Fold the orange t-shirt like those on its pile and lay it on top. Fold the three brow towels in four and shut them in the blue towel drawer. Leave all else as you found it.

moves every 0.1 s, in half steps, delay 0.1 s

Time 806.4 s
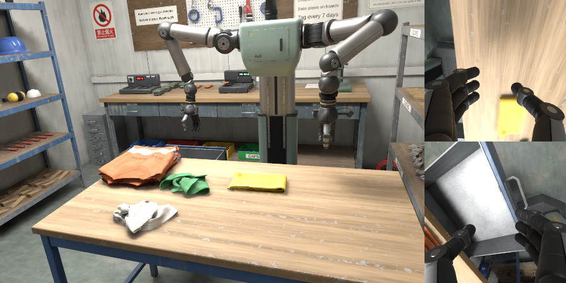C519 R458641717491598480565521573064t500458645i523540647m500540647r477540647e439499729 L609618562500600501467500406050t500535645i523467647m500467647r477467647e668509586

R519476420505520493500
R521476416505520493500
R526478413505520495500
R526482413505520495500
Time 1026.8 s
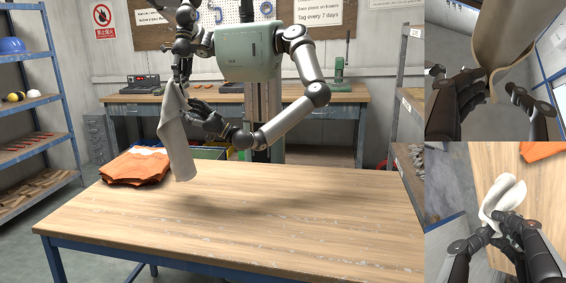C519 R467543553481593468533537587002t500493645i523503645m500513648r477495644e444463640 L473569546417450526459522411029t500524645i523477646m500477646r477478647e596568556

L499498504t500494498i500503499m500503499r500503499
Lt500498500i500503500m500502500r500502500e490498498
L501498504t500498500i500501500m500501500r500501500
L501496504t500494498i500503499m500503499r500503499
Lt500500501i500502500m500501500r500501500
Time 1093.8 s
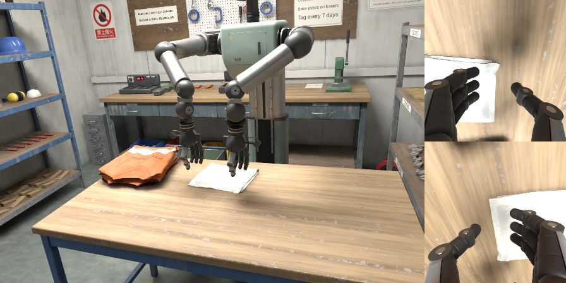C519 R469634569503600499547500588049t500466645i523533647m500533647r477533647e447523632 L516634545497600501453500412052t500535645i523466647m500466647r477466647e579521560

R500498502
hold
Rt500499500
R499496504
hold
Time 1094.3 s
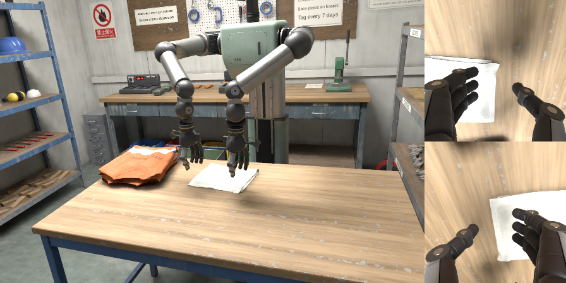C519 R469634569503600499547500588054t500464645i523535647m500535647r477535647e447523632 L516634545497600501453500412054t500537645i523465647m500465647r477465647e579521560

hold
hold
R504500501500488500500 L503498509500488500500
R504500499500476500500 L505500517500476498500
R504500499500470502500 L508500524500472498500
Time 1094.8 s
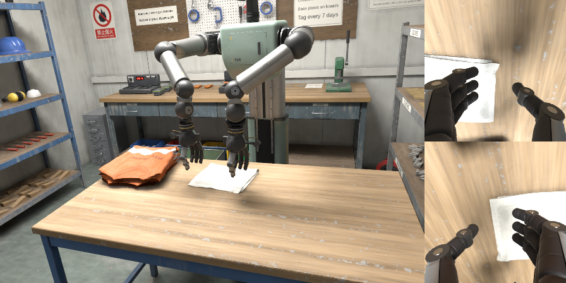C519 R469634569503600499544500590054t500463645i523535647m500535647r477535647e448522631 L516634545497600501456500410054t500537645i523465647m500465647r477465647e579521560

R507500497500470502500 L509500528500470500500
R509502497500472502500 L510502532500470500500
R507500495500472502500 L512502535500472498500e502506498
R507502495500472502500 L512502537500472498500
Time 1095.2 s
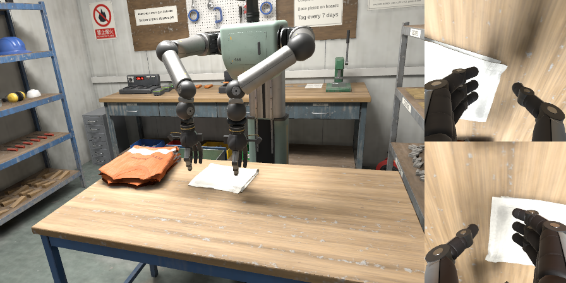C519 R470634568502600500524500597054t500463645i523535647m500535647r477535647e450521629 L518634551497600501477500403054t500537645i523465647m500465647r477465647e582523560

R507502495500472500500 L511502539500472498500
R507502497500472500500e514510492 L511504539500472498500
R509502497500472502500 L509504540500472498500
R511504498500472502500 L509504540500472498500
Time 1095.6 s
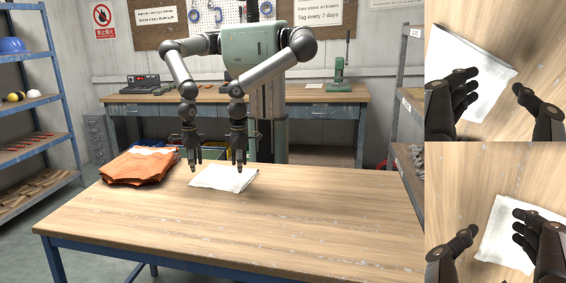C519 R471635567502600500502500600054t500463645i523535647m500535647r477535647e453521628 L520635559499600500498500400054t500537645i523465647m500465647r477465647e584524559

R511502498500470502500 L509504540500472498500
R511502498500470502500e515510495 L509504540500472498500
R511502498500472502500e511518496 L507504538498472498500
R512506500500474500500 L503504537500472500500
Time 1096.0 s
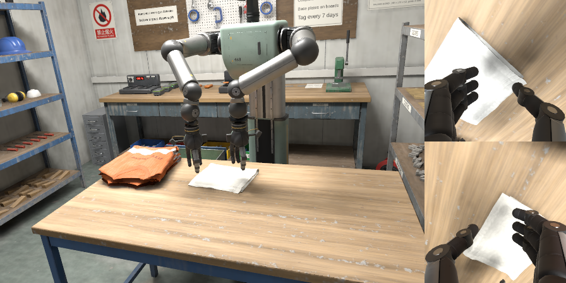C519 R474636566500600500480500598054t500463645i523535647m500535647r477535647e456522626 L522636567500600500520500402054t500537645i523465647m500465647r477465647e585527559

R514506502500474500500m500499500 L499506538500472500500
R518508501500472500500 L497510540500472500500
R522510500500472500500 L494510546500472500500
R526510501500472500500e518520493 L489510547500472500500
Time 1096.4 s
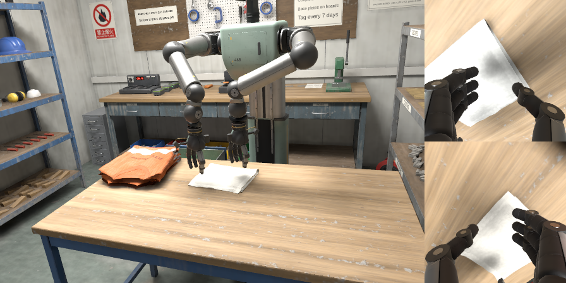C519 R477638565500600501460499592054t500463645i523535647m500535647r477535647e458523625 L522638575500600500540500408054t500537645i523465647m500465647r477465647e584531560

R526512503500472500500t500501500i500499500r500499500 L485512548502472500500t500499500i500501500m500501500r500501500
R528514503500472500500 L483514548502472500500
R528514501500472502500 L483514548500474500500
R529512499500472500500e524516492 L482512545500472500500
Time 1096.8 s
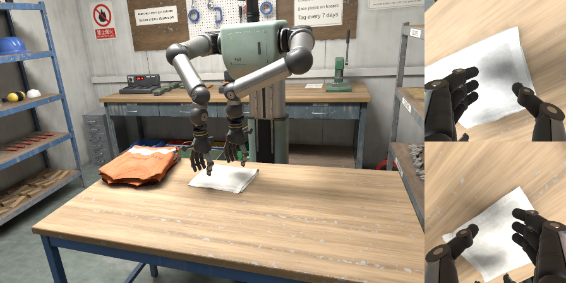C519 R482641565500600501442499581053t500464645i523535647m500535647r477535647e462526623 L519641585500600501559501419053t500536645i523466647m500465647r477465647e580536562

R528512501500472500500e519522493 L482512543500472500500
R526512503500474500500e519518493 L483514540500472500500e473518513
R526512501500472500500e523512494 L483512538500472500500
R522510500500472500500t500501500i500499500m500499500r500499500e521514494 L485510536500472500500t500499500i500501500m500501500r500501500
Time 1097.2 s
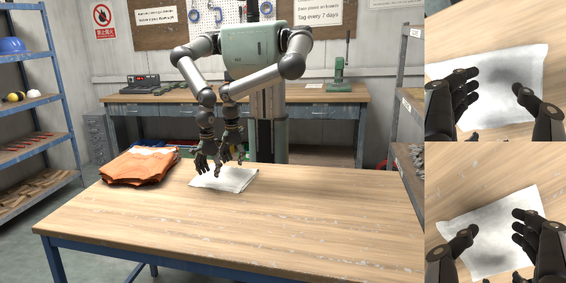C519 R488644565499600501426499567053t500464645i523535647m500535647r477534647e466529622 L515644594500600501574501433053t500536645i523466647m500466647r477466647e573541565

R520508502500472500500m500498500e514518499 L488508530500474500500
R516504501500472500500 L489506525500474502500
R512504502500474500500i500499500m500499500 L492504519500474502500r500501500
L496502511500484500500
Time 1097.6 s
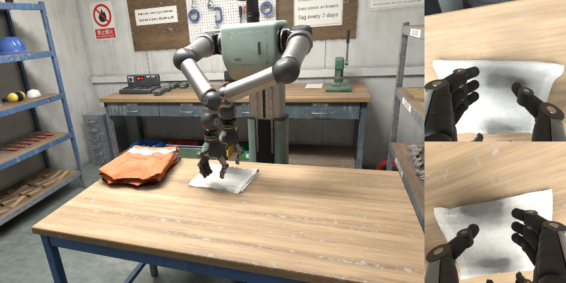C519 R493646564499600501413499550051t500465645i523534647m500533647r477534647e469531621 L512646600499600500586501450052t500536645i523466647m500466647r477466647e570544567

R504500503498496500500 L499500504500494500500
hold
hold
R499506504 L502506502
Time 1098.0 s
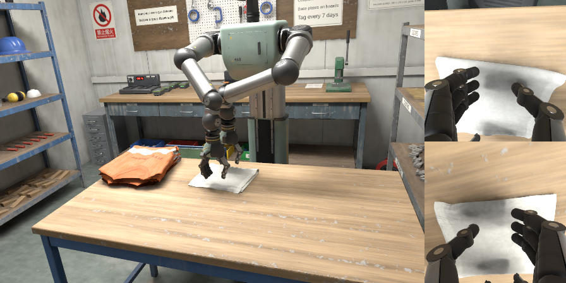C519 R493647564499600500410499544051t500465645i523534647m500533647r477534647e469531620 L511647601499600500590501457051t500536645i523467647m500466647r477467647e569546568

R499514504e506522499 L504514501
R500522502e508536501 L504522501
R500526502e512536500 L504526501
R499528504e514528499 L504528501
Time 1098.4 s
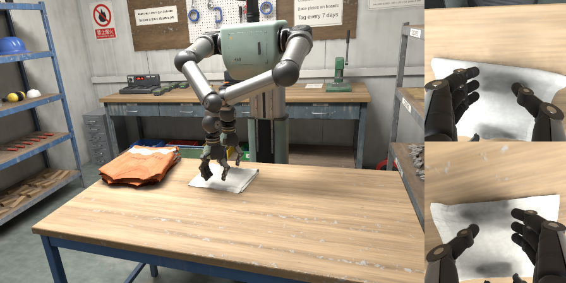C519 R493650564499600500410499544051t500465645i523533647m500533647r477534647e470534621 L512650601499600501590501457051t500536645i523467647m500466647r477467647e569547568

R500526502e516522499 L504526501
R502522502e517520497 L506522503
R499516504e513520498 L504516503
R499508504 L504510503
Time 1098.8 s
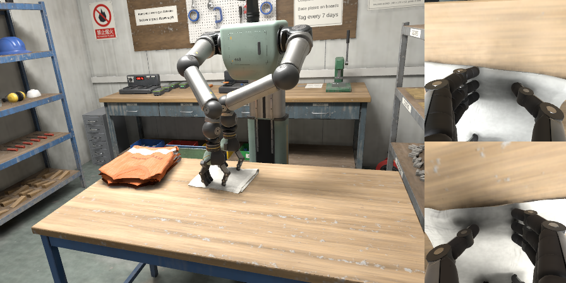C519 R493656564499600500410499544051t500465645i523533647m500533647r477534647e472539621 L512655601499600500590501457051t500535645i523467647m500466647r477467647e570551569

R499508504500500500500t500502500i500498500m500498500r500498500 Lt500498500i500502500m500502500r500502500
Rt500503500 Lt500497500r500501500
Rt500508498i500496499m500496499r500496499 Lt500492498i500504499m500504499r500504499
Rt500514497i500493499m500493499r500493499 Lt500487497i500507499m500507499r500507499
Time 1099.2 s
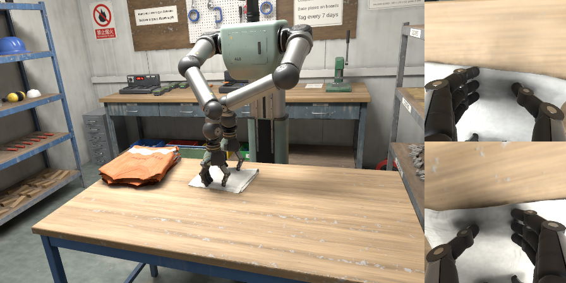C519 R493656564499600500410499544050t500465645i523533647m500533647r477533647e473540621 L512656601498600500590501457051t500535645i523467647m500467647r477467647e570551569

Rt500514497i500493499m500493499r500492499 Lt500486497i500507499m500507499r500507499
Rt500512497i500493499m500493499r500493499 Lt500488497i500507499m500507499r500507499
Rt500509498i500494499m500493499r500493499 Lt500491498i500507499m500507499r500507499
R504504503t500507499i500494500m500494500r500493500 Lt500493499i500506499m500507500r500507500
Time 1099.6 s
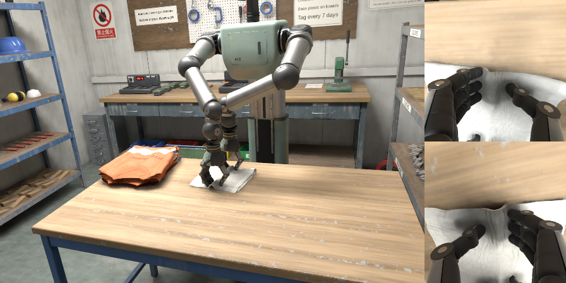C519 R493656564499600501410499544032t500477643i523527646m500527645r477528646e473540621 L512656601498600500590502457034t500524642i523473646m500472645r477472645e570551569

Rt500506500i500495500m500494500r500494500 Lt500494500i500506500m500506500r500506500
Rt500505500i500495500m500495500r500494500 Lt500495500i500505500m500505500r500505500
Rt500505500i500495500m500495500r500494500 Lt500495500i500505500m500505500r500505500
Rt500505499i500495500m500495500r500495500 Lt500495499i500505500m500505500r500505500
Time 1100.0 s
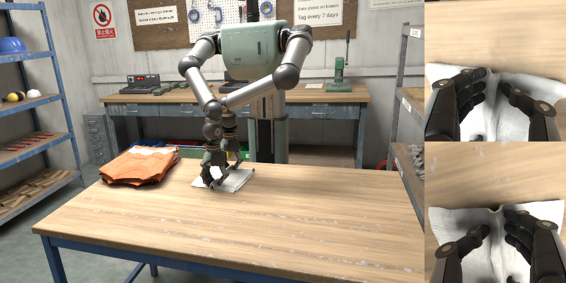C519 R493656565499600501410499544020t500483642i523521645m500521645r477522645e473540621 L512656601498600500590502457022t500518642i523479645m500478645r477478645e570551569

Rt500505499i500495500m500495500r500495500 Lt500495499m500505500r500505500
Rt500505499m500495500r500495500 Lt500495499i500505500m500505500r500505500
Rt500505499i500496499m500495499 Lt500495499m500505499r500505499
Rt500505499i500496499m500495499r500496499 Li500504499m500505499
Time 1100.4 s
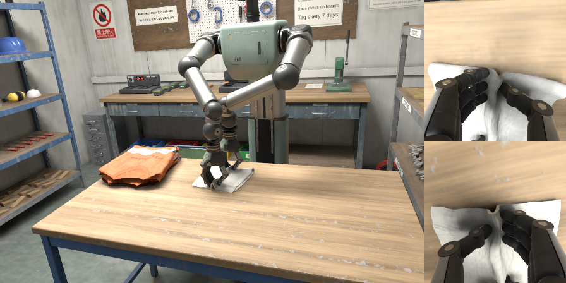C519 R493656565499600501410499544013t500487642i523516645m500518645r477517645e473540621 L512656601498600501590502457015t500514641i523482645m500481645r477482645e570551569

Rt500505499m500495499r500496499 Lt500496499i500504499m500505499r500504499
Ri500497500 Lt500496499i500504499r500504500
Ri500497500m500495500r500496500
Rt500505499 Lm500505499
Ri500497499m500494499 Li500504500r500503500
Rt500506498i500496499m500494499r500496499 Lt500496499
Rm500493499r500496499 Lr500504499
Rt500506498 Lt500495499i500503499m500505499
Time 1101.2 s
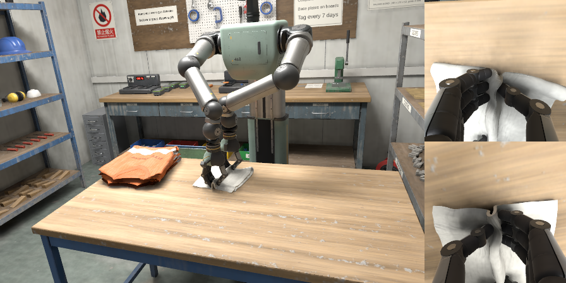C519 R493656565499600500410499544009t500489642i523512645m500516646r477513645e473540621 L512656601498600500590502457010t500511641i523486646m500483645r477485645e570551569

Rr500496499 Lm500506500
Li500504499
Rt500507497 Lm500506499
R502502502i500496499 L506504499t500495498r500504499
R502490502500502500500 L506492499500502498500m500507498
R500476502500504500500 L506478499500504498500i500503499
R500460502498506500500m500493498r500497499 L504462501498506498500t500495498
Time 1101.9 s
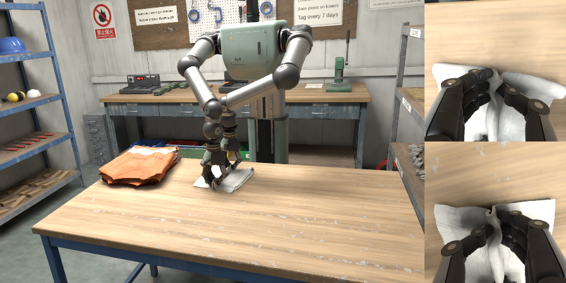C519 R493655565499600501410499544008t500489642i523511645m500515646r477512645e472539621 L512655601499600501590502456008t500510642i523488645m500485646r477487645e570550569

R500450502498506498500 L504450503
R497444504 L501446504500504498500t500495498r500503500e496464489
R497446506500504500500 L502448502500506498500e492452488
R498450502500506500500 L502452502e487448492
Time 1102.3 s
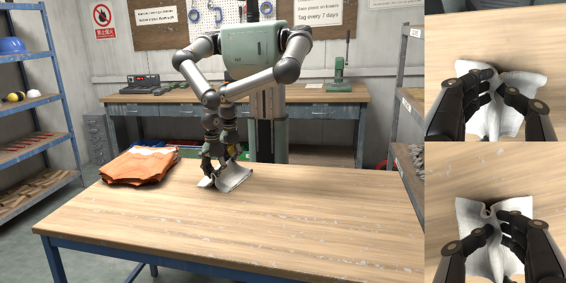C519 R493644565500600500412500547008t500489642i523510645m500514646r477511645e467532622 L513645601500600501588501452008t500510642i523489645m500485646r477488645e570545567

R498458502500508498500 L504458503500506500500t500494498i500503499e491456494
R497466508500518498500 L508466503500518500500e501472494
R493472515500528500500 L511472504500528500500e503476494
R493474525500532500500 L517476507498532500500m500507498r500503499e507480493
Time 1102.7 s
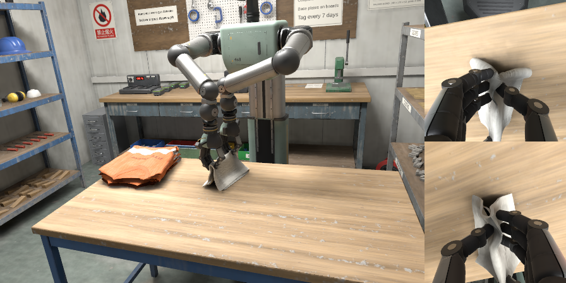C519 R492636565500600500418500557008t500489642i523510645m500514646r477511645e463526623 L514636601500600500583500444007t500510642i523489645m500485646r477489645e569535565

R489474537500534500500 L521476508498534500500e512480492
R488476545500534498500 L525476509500534500500
R489478551502534498500r500497500 L529478509500534500500i500503499
R490480555502534498500t500507498 L531480510500534500500
